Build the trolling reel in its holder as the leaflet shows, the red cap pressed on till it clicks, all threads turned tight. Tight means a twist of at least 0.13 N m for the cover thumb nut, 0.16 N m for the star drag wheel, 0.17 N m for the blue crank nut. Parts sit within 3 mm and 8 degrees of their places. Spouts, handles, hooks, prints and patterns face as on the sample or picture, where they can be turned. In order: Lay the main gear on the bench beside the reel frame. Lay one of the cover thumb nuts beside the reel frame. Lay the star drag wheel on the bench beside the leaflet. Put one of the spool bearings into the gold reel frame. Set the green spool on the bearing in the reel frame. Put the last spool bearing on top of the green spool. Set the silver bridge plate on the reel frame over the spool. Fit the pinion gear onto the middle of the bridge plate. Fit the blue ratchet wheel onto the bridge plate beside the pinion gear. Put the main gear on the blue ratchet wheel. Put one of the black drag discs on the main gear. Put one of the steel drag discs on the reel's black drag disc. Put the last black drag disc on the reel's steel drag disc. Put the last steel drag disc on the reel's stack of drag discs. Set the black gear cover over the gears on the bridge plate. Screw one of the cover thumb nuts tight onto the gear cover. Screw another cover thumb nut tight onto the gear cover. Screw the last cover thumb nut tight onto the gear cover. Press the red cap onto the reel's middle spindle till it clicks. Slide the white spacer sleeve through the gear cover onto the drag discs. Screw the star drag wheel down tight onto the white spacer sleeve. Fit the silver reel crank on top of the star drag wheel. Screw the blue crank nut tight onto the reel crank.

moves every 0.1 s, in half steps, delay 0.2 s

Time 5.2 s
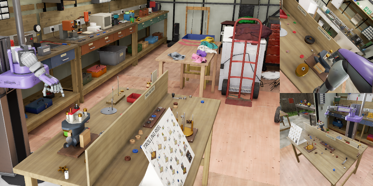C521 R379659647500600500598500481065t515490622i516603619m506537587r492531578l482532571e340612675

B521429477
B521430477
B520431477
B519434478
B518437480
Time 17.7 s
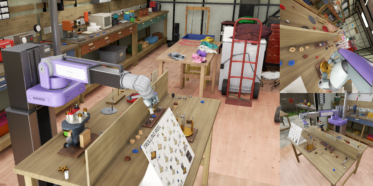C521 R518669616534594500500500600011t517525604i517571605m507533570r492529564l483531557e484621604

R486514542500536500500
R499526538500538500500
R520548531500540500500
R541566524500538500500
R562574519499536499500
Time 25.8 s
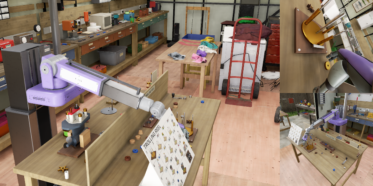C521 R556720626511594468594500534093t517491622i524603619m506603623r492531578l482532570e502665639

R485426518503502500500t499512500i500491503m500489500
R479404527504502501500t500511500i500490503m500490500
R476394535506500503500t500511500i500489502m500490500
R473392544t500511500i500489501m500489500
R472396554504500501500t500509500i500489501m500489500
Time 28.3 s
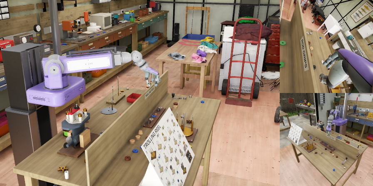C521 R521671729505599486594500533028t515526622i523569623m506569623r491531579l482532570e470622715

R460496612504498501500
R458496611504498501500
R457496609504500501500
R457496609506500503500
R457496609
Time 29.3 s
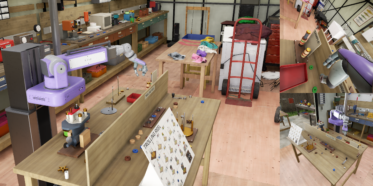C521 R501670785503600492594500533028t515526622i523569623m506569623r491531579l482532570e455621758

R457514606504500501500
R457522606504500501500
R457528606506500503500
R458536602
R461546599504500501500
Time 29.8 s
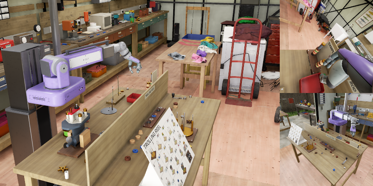C521 R490674812502600494594500533028t515526622i523569623m506569623r491531579l482532570e448623781

R462554595506500500500
R465564592
R468570586504498501500
R471580581504498501500
R473586572504500501500
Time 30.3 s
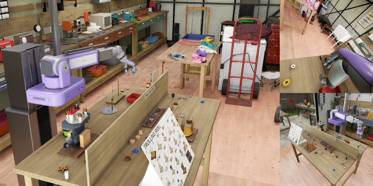C521 R480687837501600497594500533028t515526622i523569623m506569623r491531579l482532570e442633802

R476590564504500501500
R480584554504500501500
R486570540
R492546523
hold
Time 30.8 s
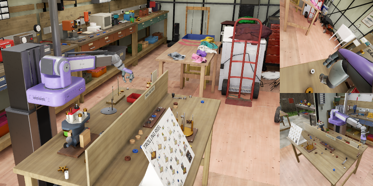C521 R475708854500600499594500533028t515526622i523569623m506569623r491531579l482532570e438652818

R500504500
hold
hold
R500496497
hold
R500496497
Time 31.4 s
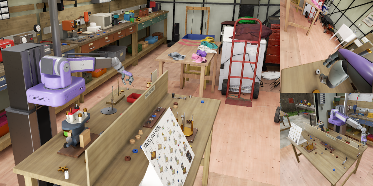C521 R474713856500600500594500533028t515526622i523569623m506569623r491531579l482532570e437657821

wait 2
R500514500
R500532503501500501500
R500542503
R500540503
R500536500
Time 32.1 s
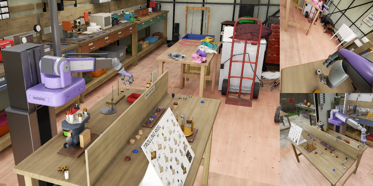C521 R474716856500600500594500534028t515526622i523569623m506569623r491531579l482532570e438660821

R499528499
R500516497
hold
hold
Rt500501500i500497500m500499500
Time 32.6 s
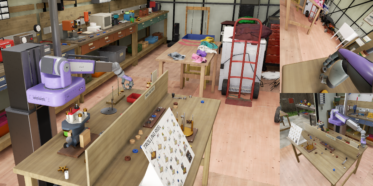C521 R474724857500600500594500533028t515526622i523569623m506569623r491531579l482532570e438667822

Rt500504500i500494500m500496500
hold
Rt499504500i500493499m500496500
Rt499504500i500494499m500496500
Rm500496500
Rt500504500m500496500
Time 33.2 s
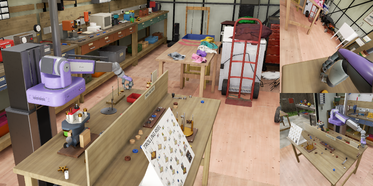C521 R474724857500600500594500533019t515530622i523563623m506565623r491531579l482532570e438667822

Rt500499500i500502500m500496500
Rt501501500i500499500m501500500
Rt501508498i499495499m500497499r500500498l500500499
Rt502516494i499491498m500494497r500499496l501499497
Rt502518493i498490497m499492496l502499496
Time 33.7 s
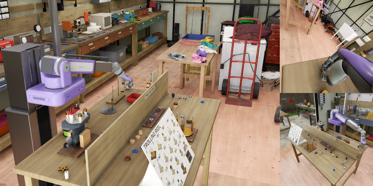C521 R474724857500600500594500533014t515531622i524561622m506560623r491531579l482532570e438667822

Rt502518493i498490497m499492496r500499496
Ri498489497m499492497r500499496l502500496
Rr500499496l501499496
Rt504517493r500499496l501499496
Rt505518493m500492497r500499496l501499496
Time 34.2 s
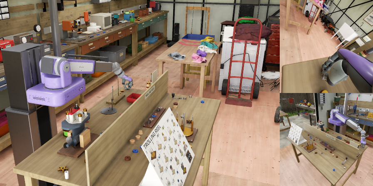C521 R474724857500600500594500533009t514535621i524559622m506558622r492530574l483531565e438667822

Rr500499496
Rt505513496i498493498m500495498r500499496l500500498
Rr500499496l500501498
R500500500i498494498r500499496
Rt504513495m500496498r500500496l500501499
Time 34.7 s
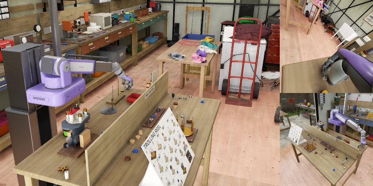C521 R474724857500600500594500533008t513534621i524557622m506558622r492529569l484530560e438667822

Rl500501499
Ri499494498
R500500497t504514495i499493498r500501498
Rm500495498r500501498
R500490494i498492498
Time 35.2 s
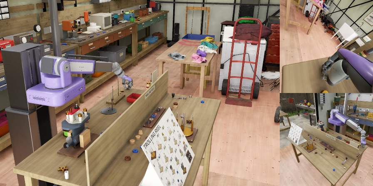C521 R474724857500600500594500533009t514534621i523558622m506558622r492528565l483531557e438667822

R499472484t504516494i498490497m500494497
R504452462t503514495i498491497
R511442432
R519440409m500495498
R529444399t504514495
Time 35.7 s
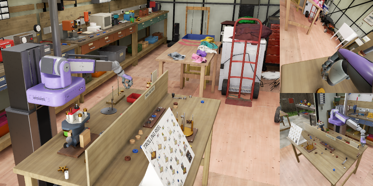C521 R474720854500600500594500534008t514535621i524558622m506558622r492529564l483531556e438663819

R538448397t504516494i498490497m500494498
R543450397t504518493i498489497m500493497
R546450399t504520492i497488496m500492496
R548448401t504519492
R550446404
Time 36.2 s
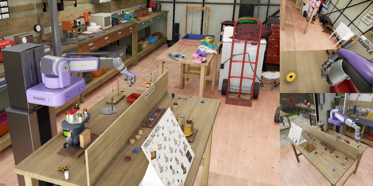C521 R481706830500600500594500534008t514535621i524558622m506559622r492529564l483531556e443651796

R553446404t505519492
R556446406
R556446406
R556444409
R556444409
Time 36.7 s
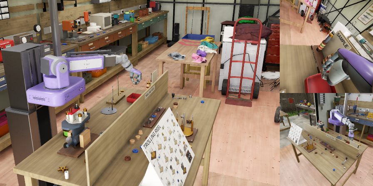C521 R494693807499600500594500534008t515535621i523558622m506558622r492529564l483531556e452640775

R558442411
R558444411
R559444409
R560446411
R563452408
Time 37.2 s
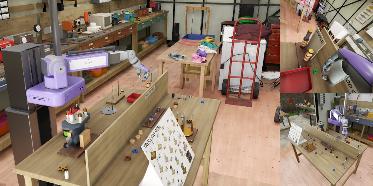C521 R508680785499600500594501534008t515535621i523559622m506558622r492529564l483531556e463629757

R563464405
R566480402
R565496404
R565512404
R565528404
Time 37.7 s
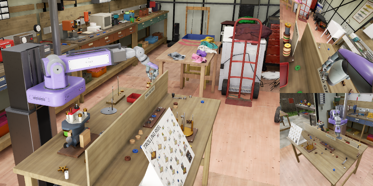C521 R524670762499600500594501534008t515535621i523559622m506558622r492529564l483531556e476621738

R562542406
R558552411
R553562415
R552568419
R549576425
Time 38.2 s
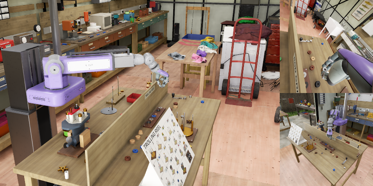C521 R539676741499600500594501534008t515535621i523559622m506558622r492529564l483531556e491627720

R546580428
R543584430
R541586433
R539588438
R538586442
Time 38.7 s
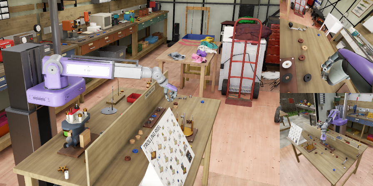C521 R553697720499600500594501534008t515535621i523559622m506558622r492529564l483531556e503644705

R531578449
R525566457
R515544473
R506520486
hold
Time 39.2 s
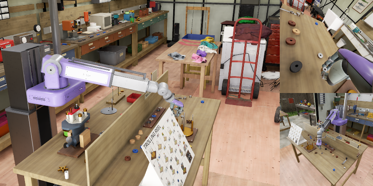C521 R562718707499600500594501534008t515535621i523559622m506558622r492529564l483531556e512662694

hold
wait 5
R497496500
hold
hold
Rt503519492i498487496m499493497
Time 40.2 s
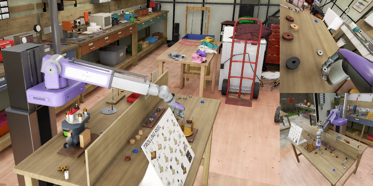C521 R563721705499600500594500533008t515535621i523559622m506558622r492529564l483531556e513664692

R499500499
R499504499
R499510499
R497514500t504512496i498492498m500496499
R497514500t505512496
R499508499t505511496i498493498
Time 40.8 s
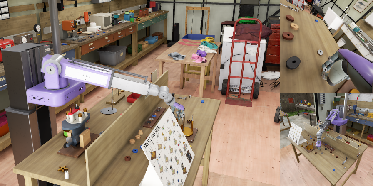C521 R563722705499600500594501533007t513535621i524557622m506558622r492529564l483531556e513665692

Rm500496498
hold
Rt504514495i498492498
Rt505517493i498491497m500495498
Rt502509497i499495499m500498499
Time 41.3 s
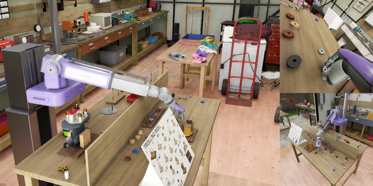C521 R563724705500600500594500533008t514534622i524557622m506558622r492529564l483531556e514667692

Rt500499500i500499500m500500501r500500501
Ri499500500m500501500r500500501
Rt500499500i500501500r500500499
Rt500499500m500501499r500500499
Ri500501500m500502500
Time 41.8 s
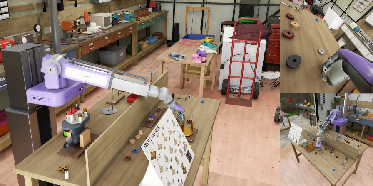C521 R563724705500600500594500533011t513532622i524558622m506559622r492529565l483531557e514667692

Rt501495500i500505501m500506500r500500501
Rt501492500i500512501m500510501r500500505l499501504
Rt501492500i500513501m500510501r500499506l499500506
Rt501495500i500510500r499501509l500500510
Ri500503499m501503500r499502508l500501507
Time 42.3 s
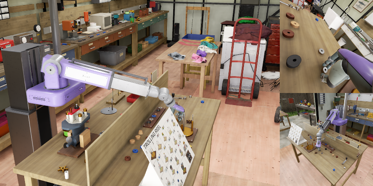C521 R563724705499600500594501533025t514527622i524567623m506567623r492529567l483532559e514667692

Rr499503506l500501506
Ri500499500r500501502
Rr500501502
Rl500500502
Rl500500503
Rl500500502
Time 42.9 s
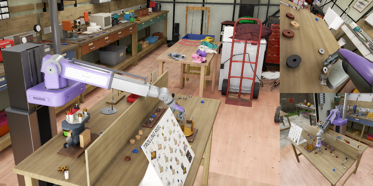C521 R563724705499600500594501533033t515523622i524572623m507571623r492531578l482532569e514667692

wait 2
R494476500
R486456500
R458458497
R429478495
R422496493
R438506495
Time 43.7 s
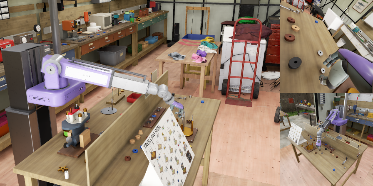C521 R561719705500600500594500534033t515523622i524572623m507571623r492531578l482532570e510662692

R466508497
hold
R499498499
hold
hold
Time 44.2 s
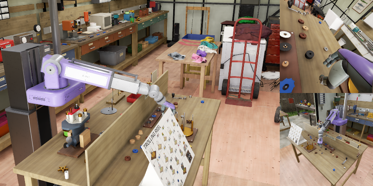C521 R547719705500600500594500533033t515523622i524572623m507571623r492531578l482532570e498662692

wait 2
Rt500497501i499505500m499497499
Rt500487502i497515499m499488495
Rt500477502i496525498m499474482
Rt501475500i494526496m500470470
Rt500478498i494518496m502478471
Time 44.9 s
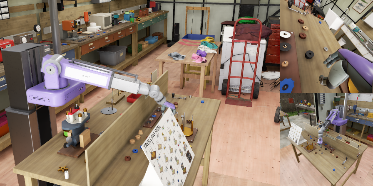C521 R548719705499600500594501533038t515520623i523577623m506568621r492531578l482532570e499662692

Rt500487498m502490484
Rm500497493
Rm500499496
R497492497t500501500i500499501
R499470490t500505500i500495502
